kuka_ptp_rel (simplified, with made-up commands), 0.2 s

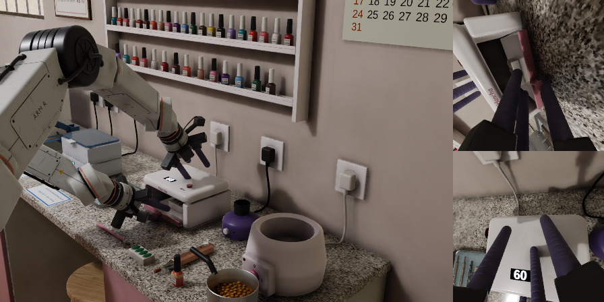R joints 122 -8 -6 64 -4 -23 3, 898 -230 923, 62 -14 -77, 19 -93 32, 60. L joints 98 1 54 75 -139 -38 18, 784 -173 831, 74 -39 -54, -48 25 -84, 37. Torso joints 667. Camera -312 -738 1410, 90 31 -32, 33 -95 1

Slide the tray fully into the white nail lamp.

R: GRIP(60.2)
L: PTP_REL {A1 -0.05, A2 -0.35, A3 -0.10, A4 -0.68, A5 0.31, A6 0.41, A7 -0.39}
L: GRIP(36.4)
